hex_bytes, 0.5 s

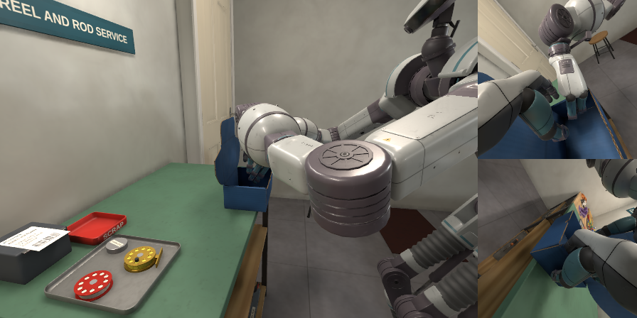R 64 348 959, -47 88 9, -18 0 -98, 5, tips 22 45 152, 30 71 154, 6 71 153. L 38 270 916, -10 98 18, -4 18 -98, 74, tips 21 -11 153, 30 -105 155, 6 -105 155. Base. Camera 1211, 0 27 96, 100 1 0

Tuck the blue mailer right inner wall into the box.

800800800800800800FFF8008008008008008008008008007D184990F80380581C61A800800800800800800800800800800800800
